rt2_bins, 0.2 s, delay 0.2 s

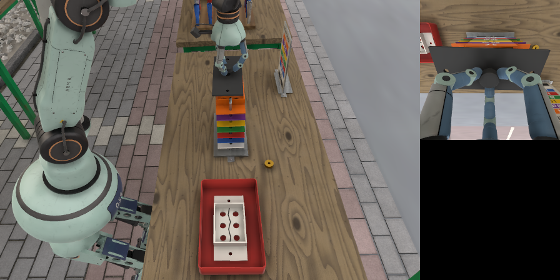R 423 217 295, 0 0 -100, 50 87 0, 26, tips 0 -23 146, 18 11 146, -17 9 146. Base. Camera 406 -568 823, -5 68 -73, 100 1 -5

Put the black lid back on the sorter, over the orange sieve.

0 128 128 127 128 128 128 235 128 128 128 128 128 128 128 128 128 128 128 128
